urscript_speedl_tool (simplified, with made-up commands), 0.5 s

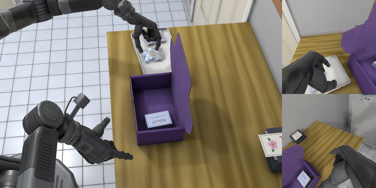R -61 815 461, 48 65 58, 54 31 -79, 72, tips 15 -12 123, 16 105 124, 6 43 75, -10 40 66, -21 39 60. L 30 919 899, 12 82 -56, -98 0 -21, 28, tips 15 -17 124, 15 -76 125, 6 -44 74, -10 -40 66, -22 -39 60. Base. Camera 1013, 0 80 60, 100 0 0

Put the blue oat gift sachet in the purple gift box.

right: speedl(in_tool([0.000, 0.001, 0.001, 0.00, 0.00, 0.00]), a=5)
right: rq_move(65)
right: set_thumb([0.000, 0.000, 0.000])
right: set_index([0.000, 0.000, 0.000])
right: set_middle([0.000, 0.000, 0.000])
right: set_ring([0.000, 0.000, 0.000])
right: set_little([0.000, 0.000, 0.000])
left: speedl(in_tool([-0.135, -0.055, 0.039, 0.00, -0.01, 0.00]), a=5)
left: rq_move(181)
left: set_thumb([-0.001, -0.002, -0.001])
left: set_index([0.000, -0.002, 0.000])
left: set_middle([0.000, 0.000, 0.000])
left: set_ring([0.000, 0.000, 0.000])
left: set_little([0.000, 0.000, 0.000])
set_base([0.000, 0.000, 0.000])
